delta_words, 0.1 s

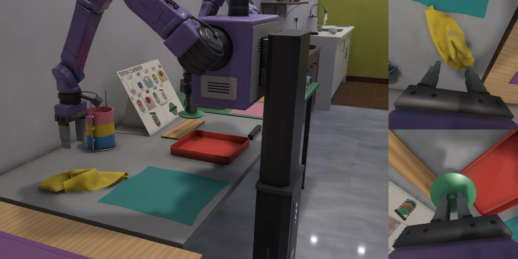R -8 452 1701, 0 100 0, 61 0 -80, 21. L -366 434 1245, 0 100 0, -41 0 -91, 59. Base. Camera 577, 0 30 95, 100 -1 0

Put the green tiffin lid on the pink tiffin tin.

R left 43 up 16 near 29 tipaway 0 close 5 L right 0 B500500500
